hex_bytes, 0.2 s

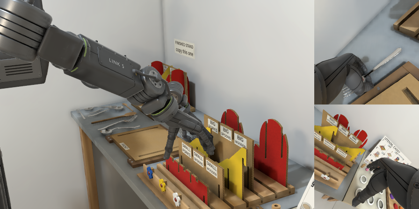R 45 412 903, 0 100 0, 96 0 29, 81, tips 13 -10 103, 18 89 104, 3 90 105, -11 90 102, -24 88 86. L 92 626 1477, -19 98 -9, -88 -21 -42, 6, tips 14 -26 91, 15 -53 91, 5 -36 63, -8 -34 55, -18 -33 50. Base. Camera 612, -2 31 95, 100 6 0

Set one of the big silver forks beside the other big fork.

8008008008008008000008008008008008008008008008008008008008008008008007FC816800800800EB4800800800800800800800800800800800800800800800800800800
